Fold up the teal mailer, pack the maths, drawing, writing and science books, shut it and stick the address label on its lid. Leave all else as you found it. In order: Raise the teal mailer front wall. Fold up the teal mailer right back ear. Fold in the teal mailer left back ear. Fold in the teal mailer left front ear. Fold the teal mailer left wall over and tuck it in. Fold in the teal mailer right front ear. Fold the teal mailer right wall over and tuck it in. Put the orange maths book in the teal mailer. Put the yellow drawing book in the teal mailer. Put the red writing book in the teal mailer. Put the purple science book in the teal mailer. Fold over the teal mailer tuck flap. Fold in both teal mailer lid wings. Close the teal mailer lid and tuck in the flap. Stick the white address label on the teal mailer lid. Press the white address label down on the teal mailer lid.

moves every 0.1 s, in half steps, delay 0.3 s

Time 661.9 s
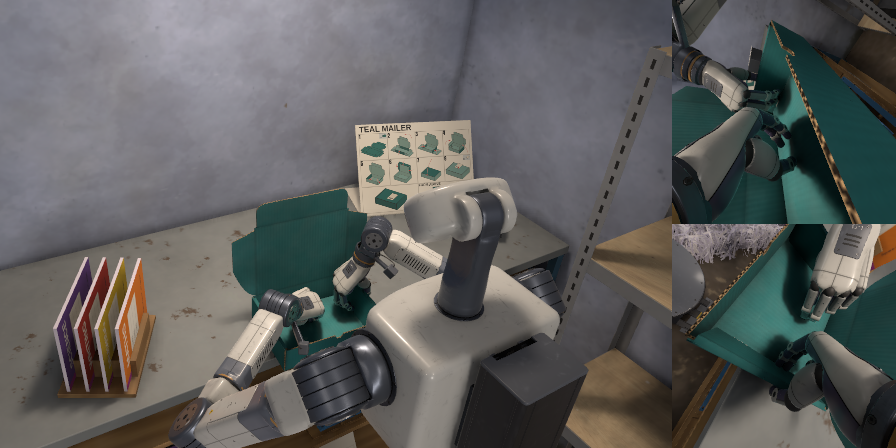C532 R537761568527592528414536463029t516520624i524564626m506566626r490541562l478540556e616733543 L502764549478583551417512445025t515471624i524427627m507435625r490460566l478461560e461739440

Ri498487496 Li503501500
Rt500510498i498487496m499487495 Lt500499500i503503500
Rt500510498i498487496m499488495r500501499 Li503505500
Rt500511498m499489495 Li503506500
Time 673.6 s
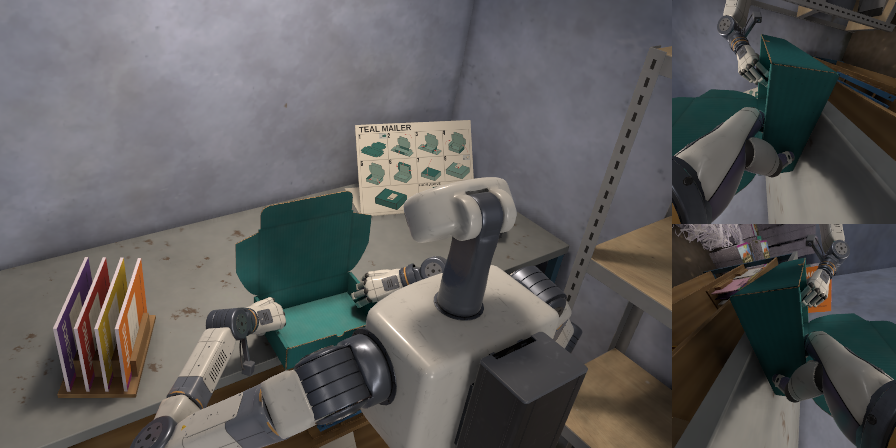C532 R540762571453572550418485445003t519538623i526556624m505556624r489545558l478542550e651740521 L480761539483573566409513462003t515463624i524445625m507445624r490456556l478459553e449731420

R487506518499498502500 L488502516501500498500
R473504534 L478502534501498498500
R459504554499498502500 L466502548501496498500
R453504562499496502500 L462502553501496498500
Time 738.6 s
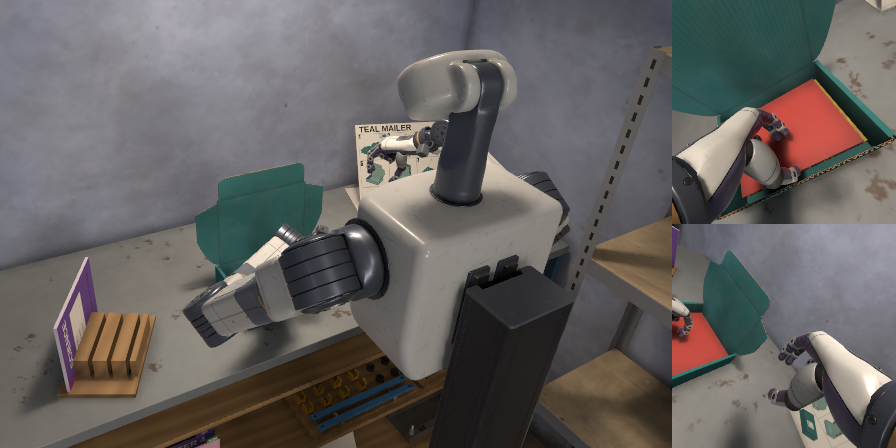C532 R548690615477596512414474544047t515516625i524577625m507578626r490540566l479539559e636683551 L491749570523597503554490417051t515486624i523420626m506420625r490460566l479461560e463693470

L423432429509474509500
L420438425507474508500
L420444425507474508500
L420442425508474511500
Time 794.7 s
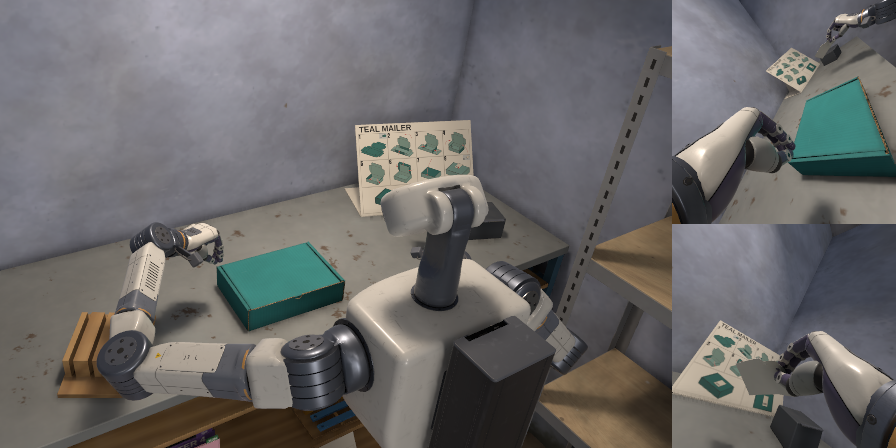C532 R591726629490539592506408540000t517543623i522557623m507549624r490543556l478541551e653746519 L446728561524591535451542424000t515459624i524450625m507450625r491458560l479460554e429707448

R382494445499482493500t498514494m500492495
R385498444498482490500e443522518
R386500442497482488500t497513495m500493496e441520517
R384504441499480484500t497514494i499493497e440516520
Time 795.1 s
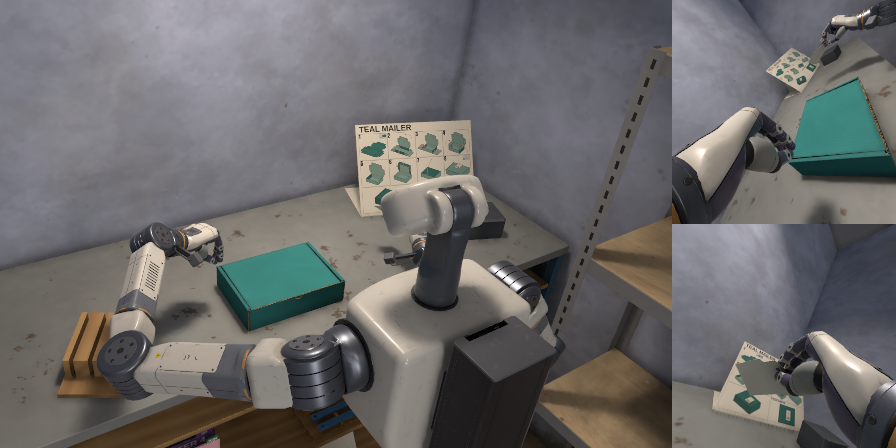C532 R565723618479536591502407537000t517543623i522557623m505549624r490543556l478541551e643751523 L446728561524591535451542424000t515459624i524450625m507450625r491458560l479460554e429707448

R386506442498480481500e441510523
R386508442496480480500t497517493i499491497m500491495 L503500504
R385506439496480480500t497515493i499492497m500492495 L514504518500498500500
R385508439496480480500t497517493i499491497 L528510535500494500500
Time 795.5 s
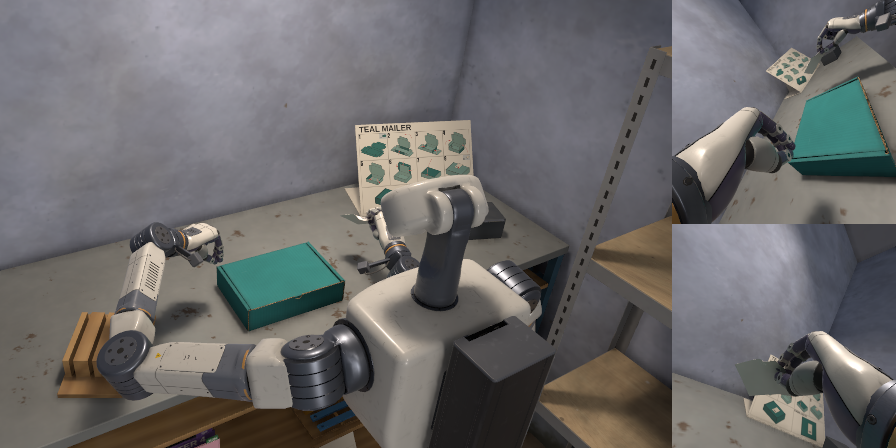C532 R541723606471540587489408538000t516543623i522557623m505549624r490543556l478541551e631755527 L446728561524591535451542424000t515459624i524450625m507450625r491458560l479460554e429707448

R385508439496480480500t497520491i499490496m499490494 L543518558499488502500
R384508441496482480500t498521490i499489495e413502516 L556520575499486502500
R386508442496482480500t497521490e411500511 L563522583502484501500
R390506442496482480500e413494510 L561520582502484501500
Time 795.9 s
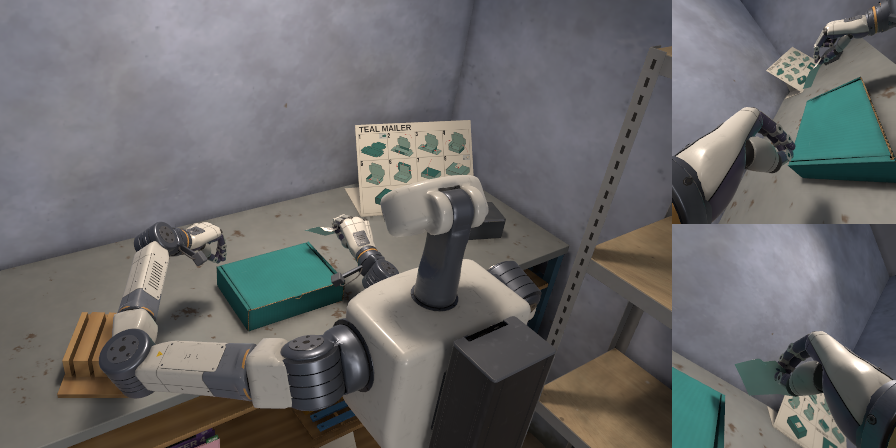C532 R519724595466546582472412538000t516543623i522557623m506549624r490543556l478541551e618757532 L448729564523591536452542423000t515459624i524450625m507450625r491458560l479460554e430708450

R403504448497482483500e423490508 L552518569502486501500
R422504459497486488500 L538512551502490501500
R454504476497492492500 L520508527
L508502511
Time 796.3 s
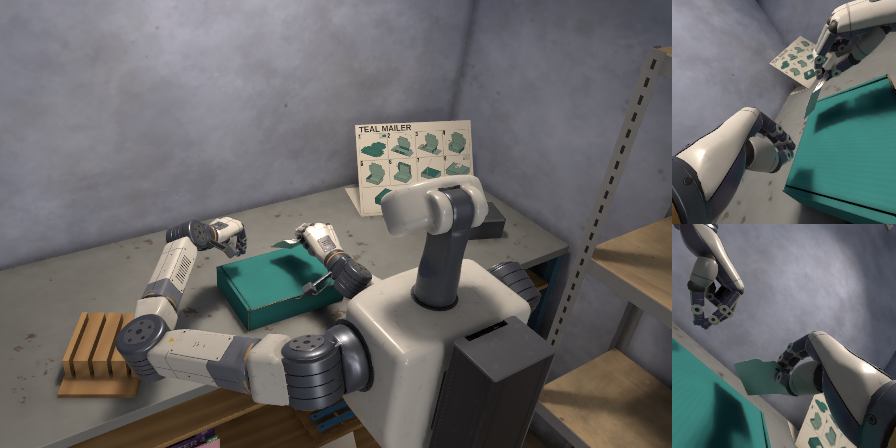C532 R496726583463552577456417536000t517543624i523556623m508549624r490543556l478541551e600757534 L459733580519591537460542419000t515459624i524450625m507450625r491458560l479460554e434708462

hold
hold
hold
hold
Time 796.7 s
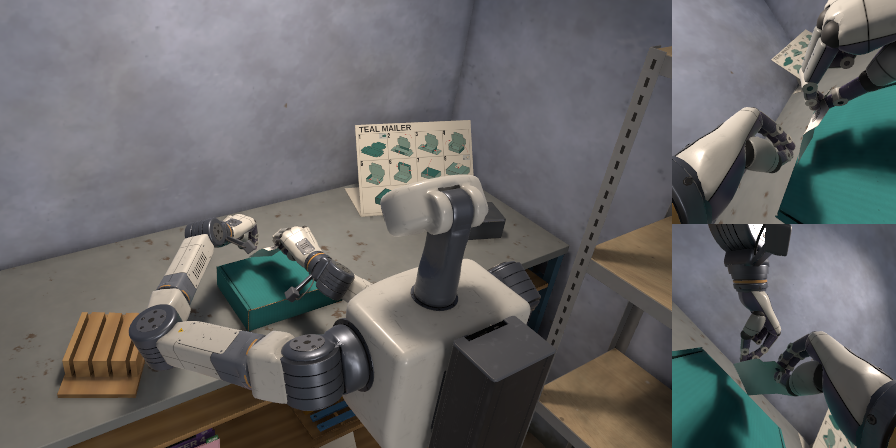C532 R485727577462556574449421534000t517543624i523556623m508549624r490543556l478541551e592755535 L464735586517591539463542417000t515459624i524450625m507450625r491458560l479460554e437708468

hold
L498500499
hold
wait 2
R498502499503502495500
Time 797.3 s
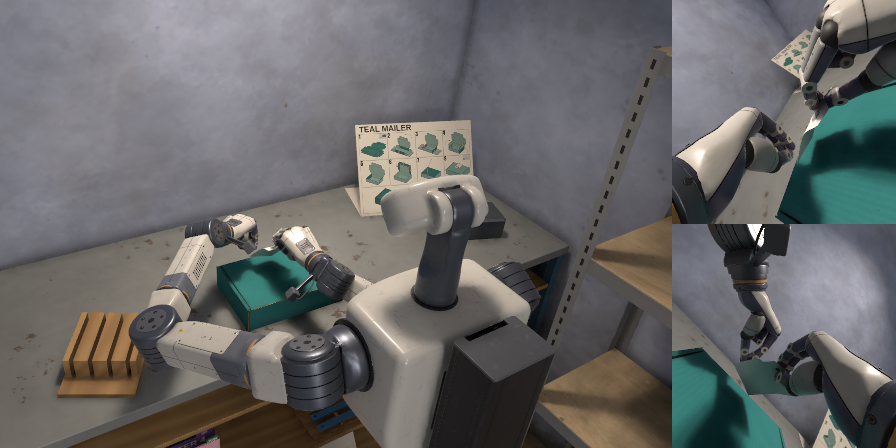C532 R486727577462556574449421534000t517543624i523556623m508549624r490543556l478541551e592755535 L464735586517591539463543417000t515459624i524450625m507450625r491458560l479460554e437708468

R498504499506506487500
R496506498509508485500t496520490
R498506499510508483500e487486518
R498506499508508482500e491478529
R499506502508508482500
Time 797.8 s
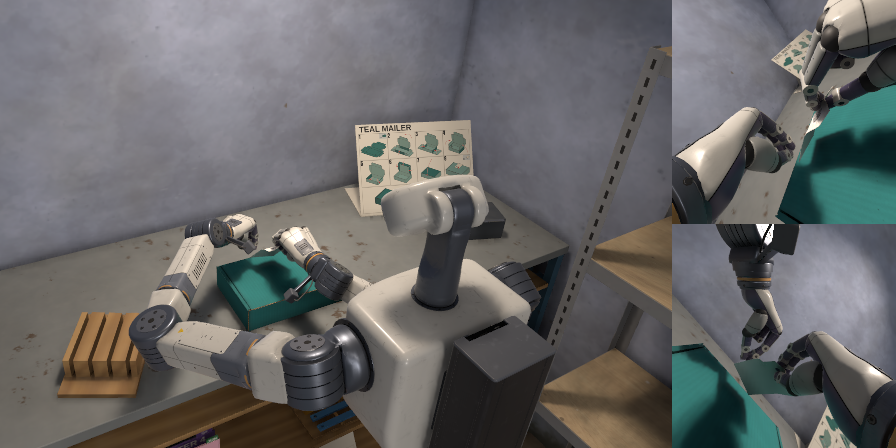C532 R486727577467556576446423533000t517543624i523556623m508549624r490543556l478541551e591755535 L464735586517591539463542417000t515459624i524450625m507450625r491458560l479460554e437708468

R498508499508508482500
R497510496508508484500
R501522494504506486500
R505538489500504491500
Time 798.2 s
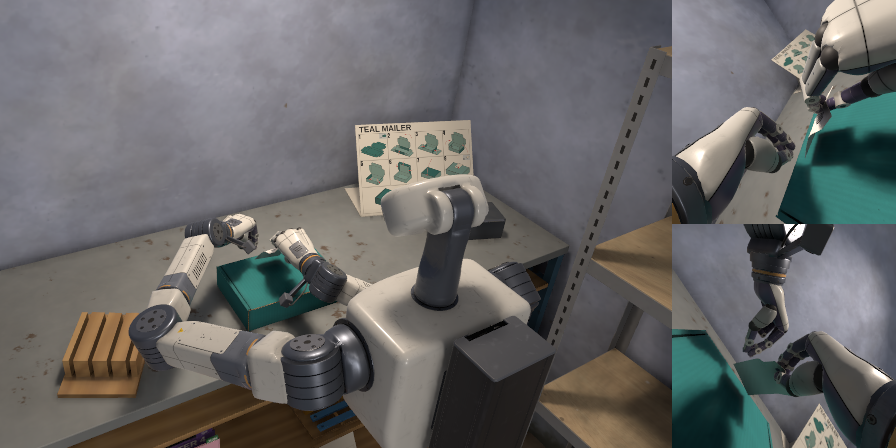C532 R486729578478554581439428532000t517543623i523556623m508549624r490543556l478541551e589752539 L464735586517591539463542417000t515459624i524450625m507450625r491458560l479460554e437708468

R512550484
R515552478496502498500t495520491m497491495
R516548476496502498500
R513540477496502498500
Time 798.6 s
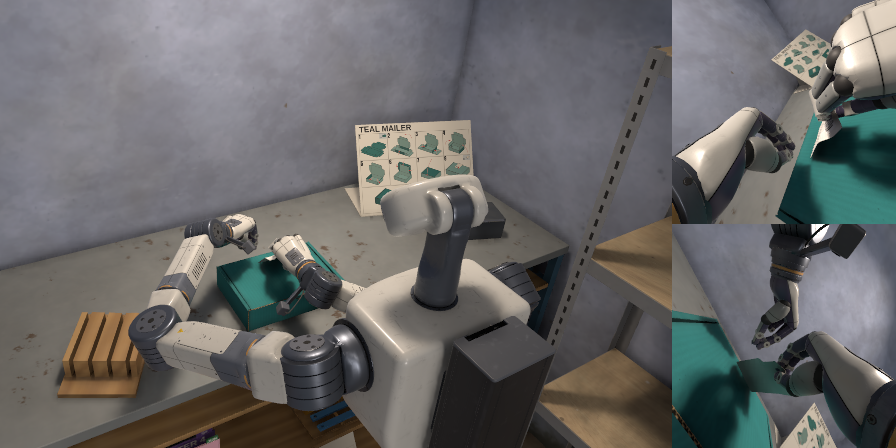C532 R486734576485554583434432533000t517543623i523556623m508549624r490543556l478541551e587752538 L464735586517591539463543417000t515459624i524450625m507450625r491458560l479460554e437708468

R507524486t496516493i499491496m500492496
R503510495t497512495i499494497m501494497
Ri499494498
hold
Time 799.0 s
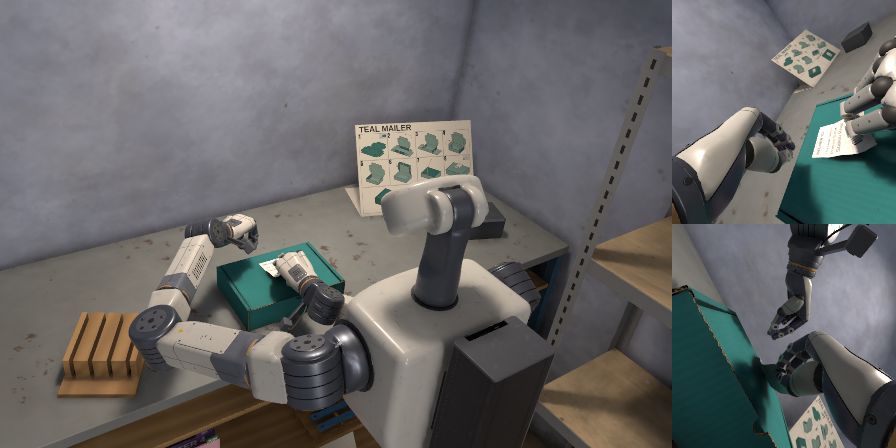C532 R489743572487556582434433535000t515543623i523556623m504549625r490543556l478541551e591756534 L464735586517590539463543417000t515459624i524450625m507450625r491458560l479460554e437708468

hold
L528506506
L558512514
L577516519
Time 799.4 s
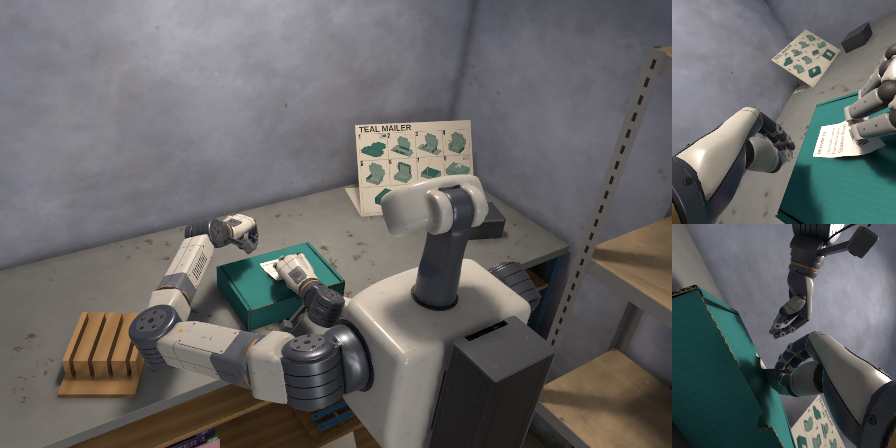C532 R489743571487556582434434535000t515543623i523556623m505550625r490543556l478541551e591756533 L464735586517591539463543417000t515459624i524450625m507450625r491458560l479460554e437708468

L574518517500498500500e513496524
L552530502
L530542488
L512550484
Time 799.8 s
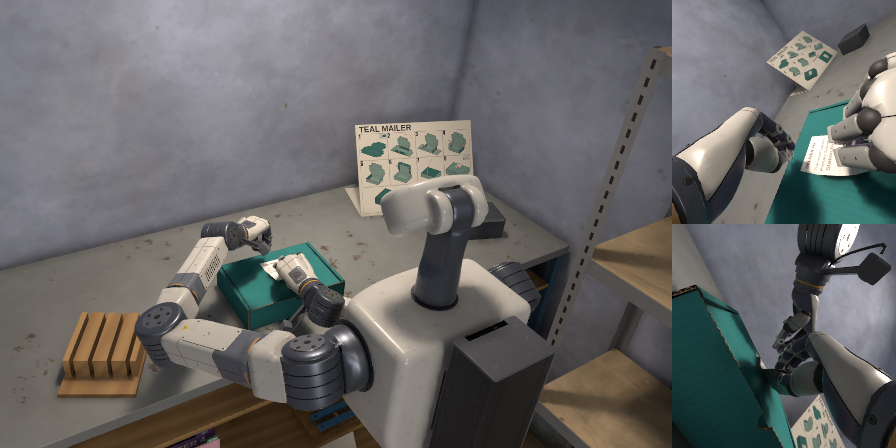C532 R489743572487556582434434535000t515543623i523556623m505550625r490543556l478541551e591756534 L475737589517591539463542417000t515459624i524450625m507450625r491458560l479460554e439709470

L506546487
L503538493
L501528498
Rt499513495i498493497m500494497 L502526501t501492497i498505498m499505498l500500501
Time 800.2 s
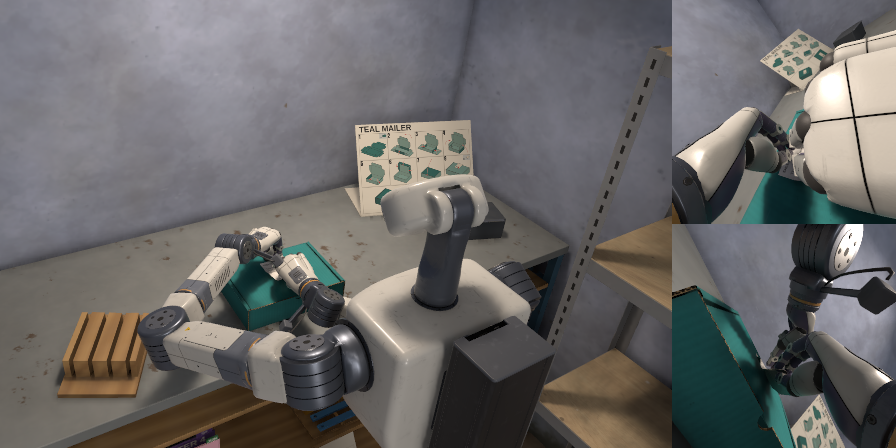C532 R489743571487556582434434535000t515543623i523556623m505550625r490543556l478541551e591756534 L481745587517590539464543417000t515459624i524450625m507450625r491458560l479460554e440711471

Rt499515494i498492496m500493496 L502526501t502485495i497509497m499509496r499500499l500499500
Rt499518492i498490495m500492495 Lt502484494i497510496m499510495r499499498l500499498
Rt500521491i498489495m499491495 Lt502486494m498509495r500499497
L503522504t502488493m497509495l500499498
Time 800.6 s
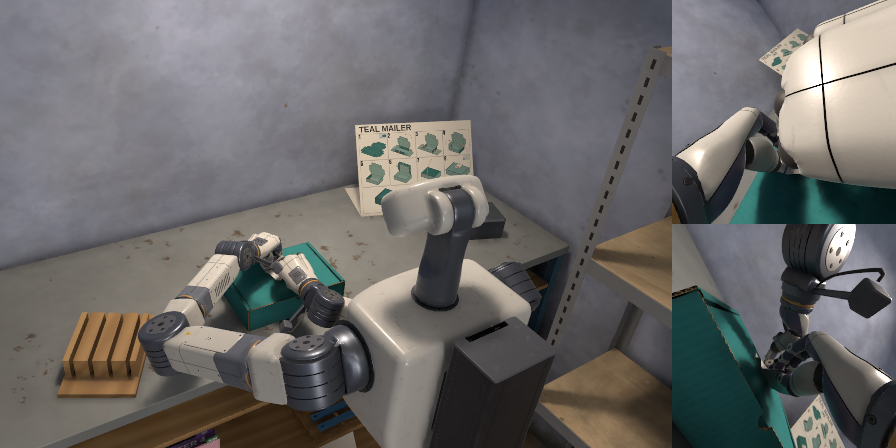C532 R489743571487556582434434535000t515542624i523556623m506550625r490543556l478541551e591756534 L481748586517590540464543417000t515455622i524449625m507449625r490458560l479460555e440713470

Rm499491495 Li497510496r500499498l500499498
hold
Rt500510496i499494498m500495497 Lt502488495
R496498503t499500500i500499500m499500500
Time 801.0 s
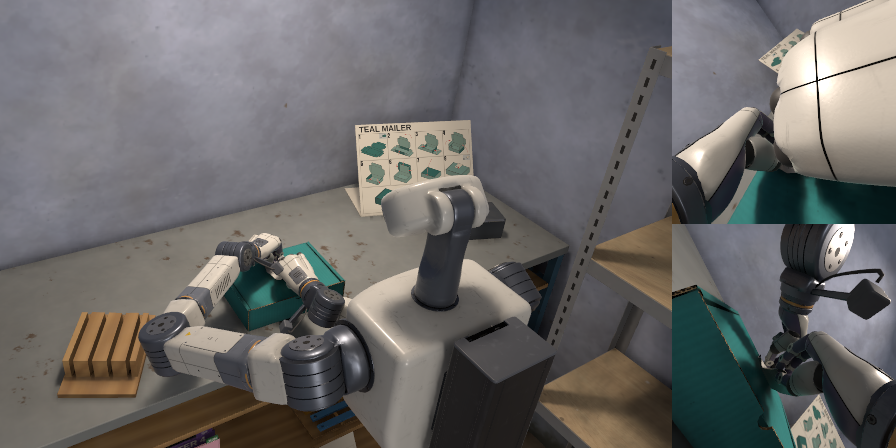C532 R489743571487556582434433535000t515543624i522556623m505550625r490543556l478541551e592756534 L481748587517590540464544418000t515453621i524450625m504450624r490457557l478458552e440714470

R495496502t500498500i500502500m499502500 Lr500500499
R495496502t500496500i500504500m499504500 Li496509496m501508497
R498498499t500487500i500513501m499515500r500499502l500499501 L498520499496500500500t502488495
R501498494t500484500i501513502m500515501r500500504l501498505
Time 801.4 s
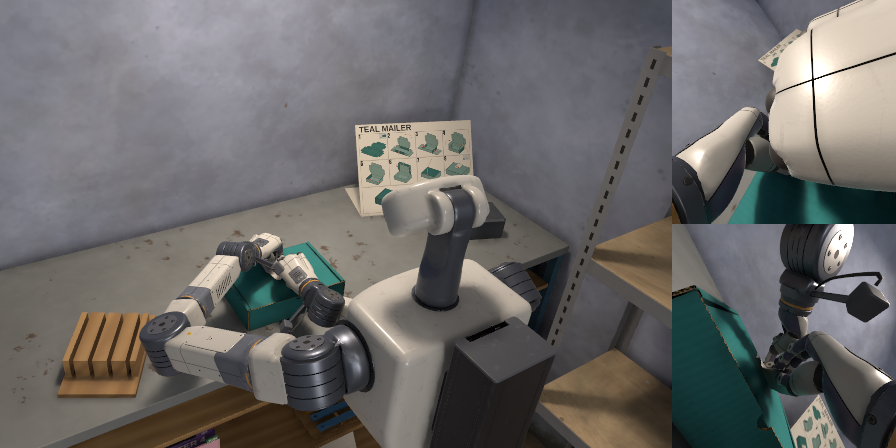C532 R489743571487556582434433535000t515542624i522556623m505550625r490543556l478541551e591756534 L481748587517590540464544418000t515452621i525450625m504451624r490457556l478458551e441714470

R504498486t499484499i501508501m501511500r500499504l500499504 L498520499
R511496476t497488499i501499501m502504500l500499503
R515496467t496492499r500497504l500499504
R519496465i500498501m501501500r500498505l501499504
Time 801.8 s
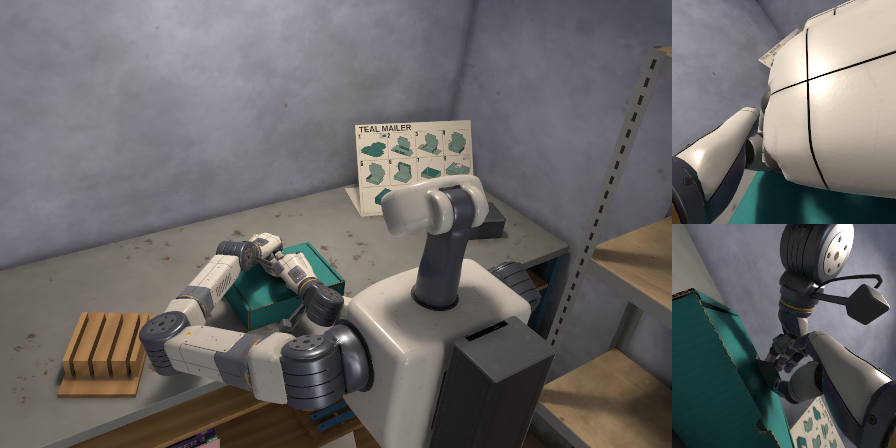C532 R489743571487556582434434535023t518529624i523569624m504565625r490543559l479540554e591756534 L481748587517590540464543418000t515452621i524449626m505452623r490457556l478458551e440714470

R520492463498500499500t496498500
R520490467t500504501
R517488473t501506501r500500501l500500501
R513482477r500500501
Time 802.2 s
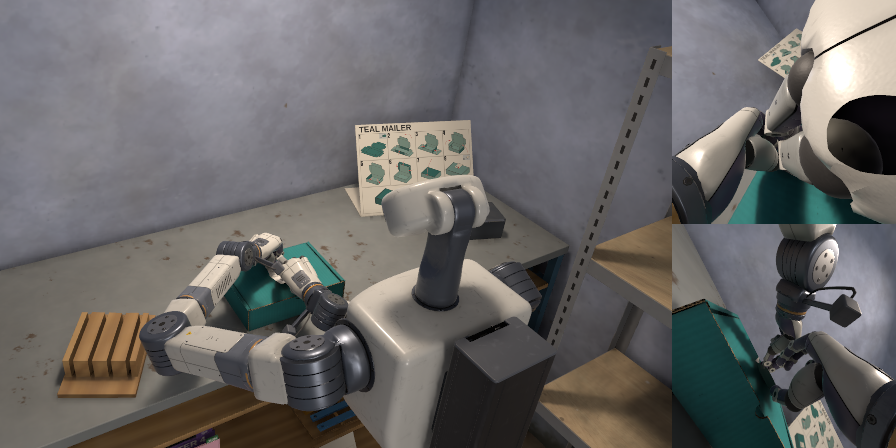C532 R492741565486556582434433534032t514520623i523567625m506567625r490540564l479539558e592757532 L481748587517590540464543418000t515452622i524449626m505452623r490457556l478458551e440714470

R509482486
hold
hold
hold
